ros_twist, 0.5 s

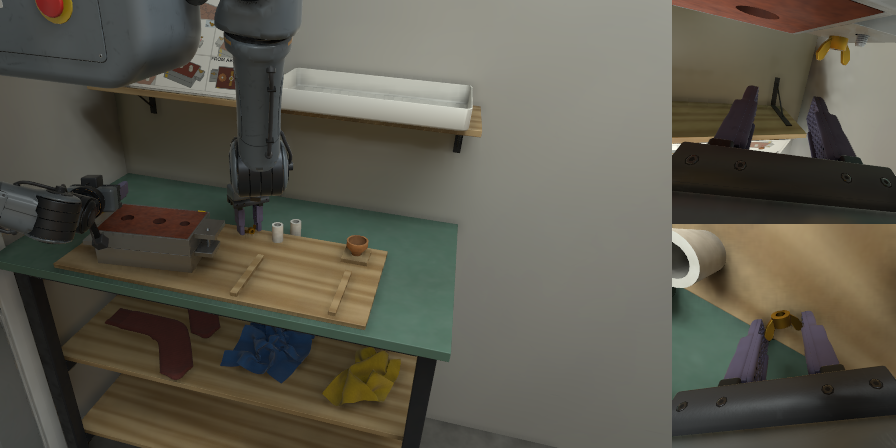R 448 -45 24, 0 0 -100, -72 70 0, 36. L 274 214 167, 93 32 -21, -33 95 -1, 51. Base. Camera -598 -504 651, 86 19 -47, 24 -97 5

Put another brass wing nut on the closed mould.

right_twist: {linear: {x: -0.002, y: 0.000, z: 0.046}, angular: {x: 0.01, y: -0.02, z: -0.01}}
right_gripper: {position: 0.000}
left_twist: {linear: {x: 0.000, y: 0.000, z: 0.000}, angular: {x: 0.00, y: 0.00, z: 0.00}}
left_gripper: {position: 0.051}
cmd_vel: {linear: {x: 0.000, y: 0.000}, angular: {z: 0.000}}
